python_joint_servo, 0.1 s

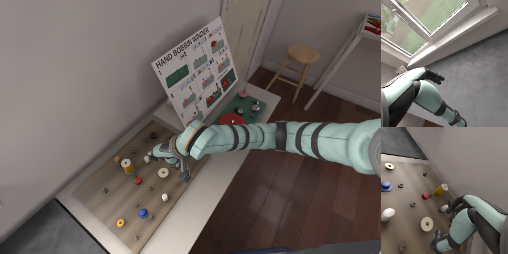R joints 8 40 4 116 52 -104 73, 447 -407 71, -1 0 -100, 89 -46 -1, 27, tips 14 12 90, 13 66 92, 5 36 62. L joints 68 -16 26 107 42 -162 56, 538 159 318, 0 0 -100, -100 0 0, 81, tips 13 10 103, 18 -89 104, 3 -90 105. Torso joints 266. Base. Camera 402 -136 612, -7 -60 -79, -100 8 3
right.servo_j([0.143, 0.705, 0.063, 2.017, 0.911, -1.808, 1.266])
right.gripper.move(0.027)
right.move_thumb(0.014, 0.012, 0.090)
right.move_index(0.013, 0.066, 0.092)
right.move_middle(0.005, 0.036, 0.062)
left.servo_j([1.186, -0.271, 0.451, 1.860, 0.740, -2.827, 0.983])
left.gripper.move(0.081)
left.move_thumb(0.013, 0.010, 0.103)
left.move_index(0.018, -0.089, 0.104)
left.move_middle(0.003, -0.090, 0.105)
torso.move(0.266)
base.move(0.000, 0.000, 0.000)

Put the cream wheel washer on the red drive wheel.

right.servo_j([0.160, 0.690, 0.037, 1.988, 0.873, -1.783, 1.260])
right.move_thumb(0.013, 0.012, 0.090)
right.move_index(0.013, 0.066, 0.091)
left.servo_j([1.187, -0.273, 0.452, 1.861, 0.740, -2.830, 0.983])
